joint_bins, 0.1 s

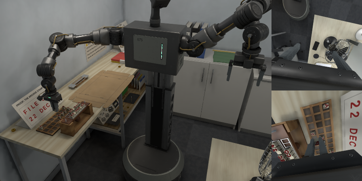R joints 87 64 -113 87 -64 0 -70, 466 -536 118, 1 0 -100, 5 -100 0, 15. L joints -1 133 7 110 -77 41 118, 353 524 502, 0 0 -100, 0 100 0, 110. Torso joints 821. Base. Camera 1315 448 976, -77 -36 -52, -41 91 -2

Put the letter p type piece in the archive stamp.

132 126 132 139 121 126 141 18 128 128 128 128 128 128 128 255 128 128 128 128
